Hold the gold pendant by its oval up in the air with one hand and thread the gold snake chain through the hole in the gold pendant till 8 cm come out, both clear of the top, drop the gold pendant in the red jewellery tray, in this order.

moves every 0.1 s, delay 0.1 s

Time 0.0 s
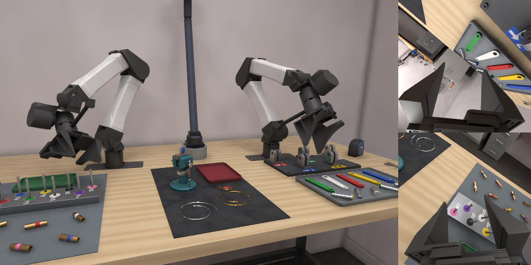C512 R422550409547556432440464429075 L582552437501569428574548547075

hold
R500497500 L500499500500502499500
R500492500501499500492 L500498500500506498491
R501486499503496502500 L498495499501512496500
R503482497505492504488 L496492499501519494492
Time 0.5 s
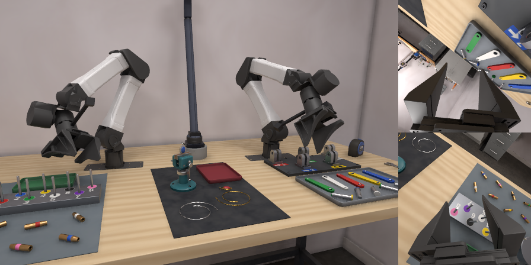C512 R423548409548557433441465428067 L582552437498570428577547543066

R508483494509487506500 L495491499501523492500
R513487491512482509489 L493491499501526491493
R521490486513479511500 L492492498501527491500
R528492483513479512490 L490492498501527491492
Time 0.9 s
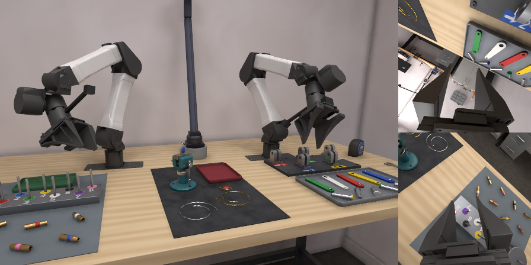C512 R426542406553569451459470414044 L580549437484572432591537517051

R535496481512479513500 L488493498501527490500
R539499480510481513492 L488493498501527490494
R545503482508482513500 L487495498502528491500
R548506485506483513496 L487496497502527491500
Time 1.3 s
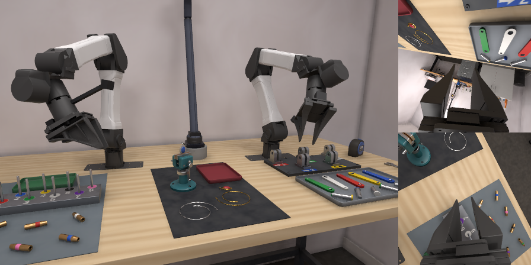C512 R440541398549584476489479403026 L576546436470576442595524482037

R550509489505484512500 L487497497501527491500
R552511493505485512500 L487497497501527491500
R553513498504486511500 L488498498501527490500
R553515502502486511500 L488499498502528490500
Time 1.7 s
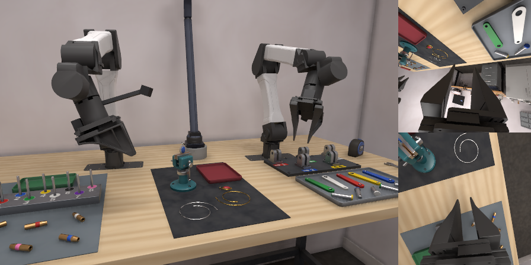C512 R460544394539592491513485402022 L571545435461581456585514449037

R551516506502486511500 L489501499502528490500
R548516509501487511500 L491502499502527490500
R548517512500487511500 L492502499501527490500
R547518515499487511500 L493502499501527490500
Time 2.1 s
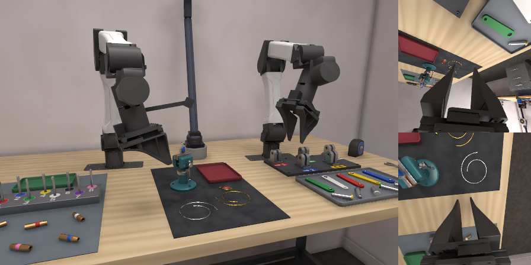C512 R480550396526597498533490406022 L566546435459587474561505421037

R545519518499487511500 L494504500501526491500
R543521520499486511500 L496505500502525491500
R541523522497484512500 L498504500502521492500
R538524523496483513500 L499503500501516494500
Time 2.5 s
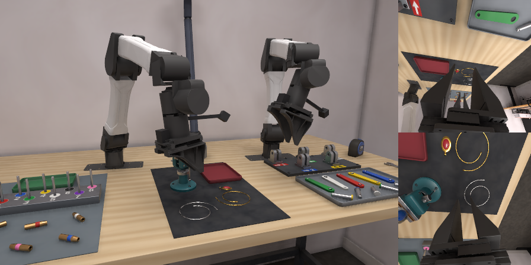C512 R498558403512599500552494415022 L564547435464592489530500405037

R531524522495483513500 L499502500500509497500
R525525519494482513500
R517522515494483511500 L500500500
R510517509496488508500 L500500500501501499500
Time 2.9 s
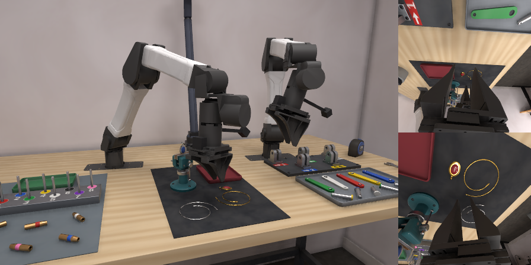C512 R510567410496600493571498429022 L564548435466594492520500402037

R504510505498492505500
R501505502499496503500
hold
hold
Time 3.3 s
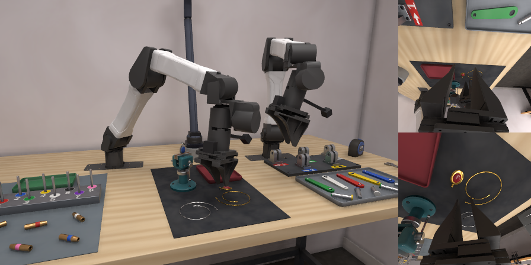C512 R512570412492599489577499436022 L564548435466594493520500402037

R500502501
R501504501500501501500
R501506500501502500497
R502509499501505499500
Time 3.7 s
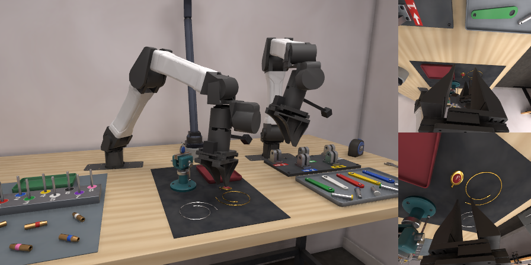C512 R512570412492599490576499435022 L564548435466594493520500402037

R503512500501506499500
R502514501501505500500
R502513501501503500500
R500512499
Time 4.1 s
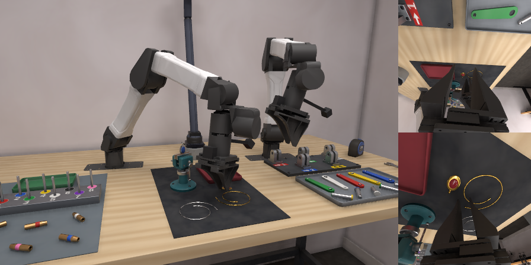C512 R513573412493599491572499431019 L564548435466594493520500402037

R500511500
R501509501
R500508501
hold
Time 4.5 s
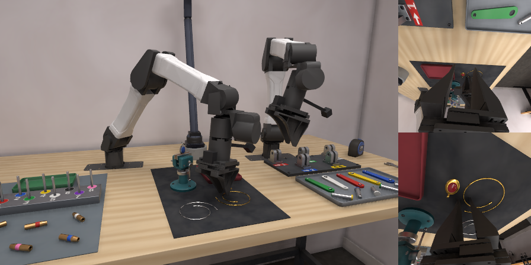C512 R513576412493599491571499430019 L564548435466594493520500402037

R500508501501501500481
hold
hold
hold
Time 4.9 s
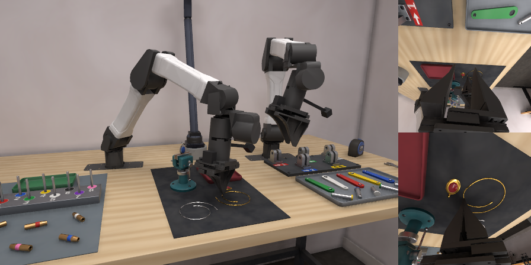C512 R513576412493599491571499430000 L564548435466594493520500402037

hold
hold
R501505500
R501501500
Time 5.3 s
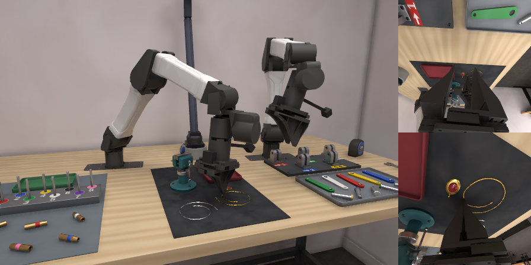C512 R513576412493599491571499430000 L564548435466594493520500402037

R500493500500499500500
R501482500498498500500
R501468498494495499500
R500456497491492499500
